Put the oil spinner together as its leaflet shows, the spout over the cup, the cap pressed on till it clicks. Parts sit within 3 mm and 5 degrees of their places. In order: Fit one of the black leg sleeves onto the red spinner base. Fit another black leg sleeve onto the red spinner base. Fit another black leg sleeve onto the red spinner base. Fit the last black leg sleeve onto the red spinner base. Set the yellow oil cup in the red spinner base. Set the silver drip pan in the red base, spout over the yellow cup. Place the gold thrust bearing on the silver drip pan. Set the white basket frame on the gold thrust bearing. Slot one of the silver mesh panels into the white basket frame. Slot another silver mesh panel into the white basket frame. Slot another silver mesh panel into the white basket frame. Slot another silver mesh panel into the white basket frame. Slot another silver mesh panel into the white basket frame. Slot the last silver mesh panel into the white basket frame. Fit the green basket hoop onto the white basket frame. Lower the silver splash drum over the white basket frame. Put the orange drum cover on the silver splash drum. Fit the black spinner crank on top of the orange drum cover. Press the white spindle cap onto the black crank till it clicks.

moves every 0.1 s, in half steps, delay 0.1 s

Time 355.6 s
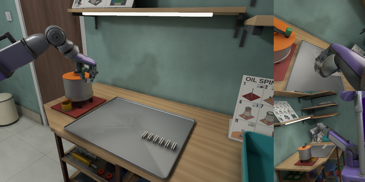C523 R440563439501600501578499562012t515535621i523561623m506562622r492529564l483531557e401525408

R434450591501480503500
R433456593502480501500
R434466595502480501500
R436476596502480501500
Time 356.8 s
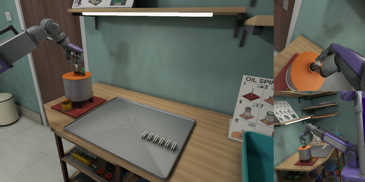C523 R415561477500600503559498581012t515535621i523561623m506562622r492529564l483531557e386523435

hold
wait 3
R501500496
hold
hold
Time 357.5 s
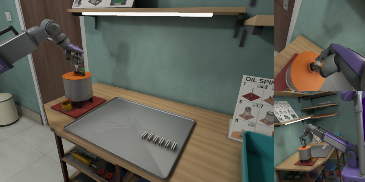C523 R415561476500600503559498581012t515535621i523561623m506562622r492529564l483531557e386523435

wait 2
R499502497
R499504497
R499508497
R500508500
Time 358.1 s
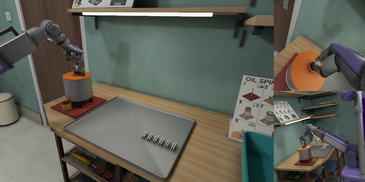C523 R415562476500600503559498581012t515535621i523561623m506562622r492529564l483531557e386524434

R500508500t500508498m499494498l501500500
R501506498
R499506497
R499506497t500510497
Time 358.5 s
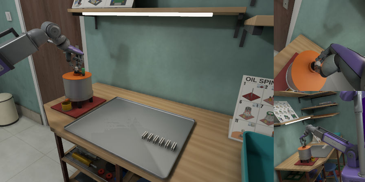C523 R415564476500600503559498581012t515534622i523561622m505562622r492529564l483531556e386525434

R501508498
R501506498
R501504498
hold
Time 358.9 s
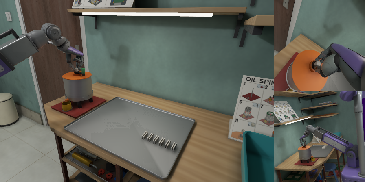C523 R415565476500600503559498581012t515535622i523561622m505562623r492529564l483531556e386526434

hold
R501498498
hold
hold
hold
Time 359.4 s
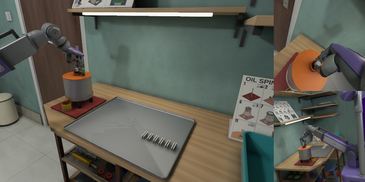C523 R415565476500600503559498581012t515535622i523561622m505562623r492529564l483531556e386526434

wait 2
Rt501512496i500494499m500493498l501500501
Rt502521491i499489497m500489495l501500502
Rt502523489i498488496m500487494l500500501
Rt502524489i498488496m500485494
hold
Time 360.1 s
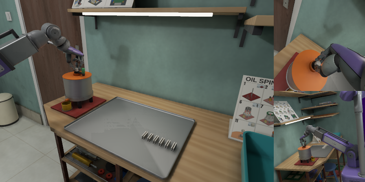C523 R415565476500600503559498581010t515536621i524559622m506562623r492529564l483531557e386526434

R501500498
R501502498m499485493
R501504498
R501506498
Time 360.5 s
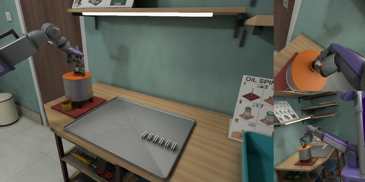C523 R415565476500600503559498581009t514536621i525559622m506562623r492529564l483531557e386526434

R501508498
R501510498
R501510498
R501512498
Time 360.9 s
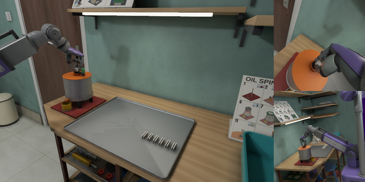C523 R415566476500600503559498581008t515536621i525558622m506561623r492529564l483531557e386527434

hold
hold
R503510499
hold
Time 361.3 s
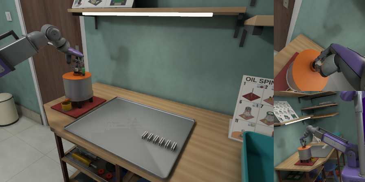C523 R415566476500600503559497581008t515536621i525557622m506561623r492529564l483531557e386528434

hold
R503506497
R503502497
R501498498
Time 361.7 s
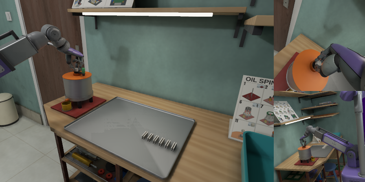C523 R415566476500600503559498581008t515536621i525557622m506561623r492529564l483531557e386527434

R501496498
Rt503524489m499485493l501500500
R501496496t502517494i498495499m500489495
Rt502519493i498494499m500488495
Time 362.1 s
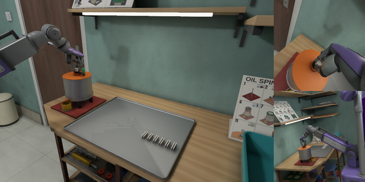C523 R415566477500600503559498581008t515536621i525557622m505561623r492529564l483531557e386527434

Rt502521491i497492498m500486494
Rt502524489i497489497m499484493
Rt501512496i499495499m500492497
Rt501500500i501500500m501500500r500500501
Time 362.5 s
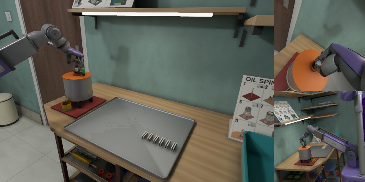C523 R415566477500600503559498581008t515536622i524558622m505561623r492529564l483531556e386527434

Rt500499500i501501500m501501500r500500501
Ri500501500m500501499r500500499
R501498498t500500499i499501500m500501499r500500499
Rt500499500i499501501m500501500
R503496499t500495500i499505501m500505500r500500501l500500501
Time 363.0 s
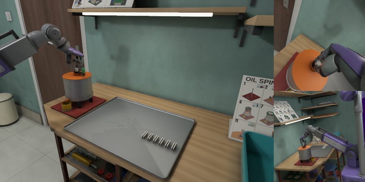C523 R415566476500600503559498581013t516534622i525560622m506564623r493529564l483531557e386527434

R501494498t499492499i500510500m500508500r499501505l500500502
R501482498t499494500i499509500m501505500r499501506l499500508
R499468497i500504500m501501500r499500504l500499508
R499448497i500499499m500498500r500500506l500501508
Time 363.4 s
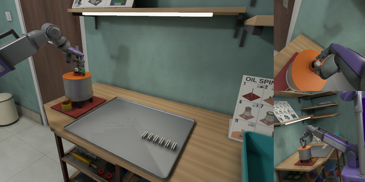C523 R415564476500600503559498581028t515527622i524570624m506570623r492530570l482531562e386524434

R496434494t500501500m500498500r500500505
R483430481t500501500r500501503l500502504
R465438462r499501502
R450446444r499501502l500501502
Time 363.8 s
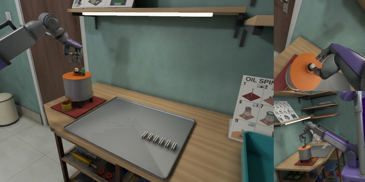C523 R412550473500600503559498581026t515527622i524568623m506568623r492530576l482532568e383514432

R441454434l500500502
R446462438r500501501
R456470450497500501500
R473480467l500500501
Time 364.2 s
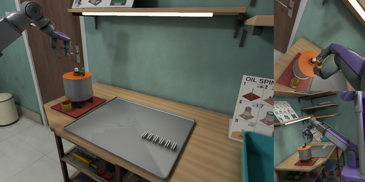C523 R402542462500600503559497581026t515527622i524568623m506568623r491531578l482532570e374508422

R486492485
hold
hold
hold
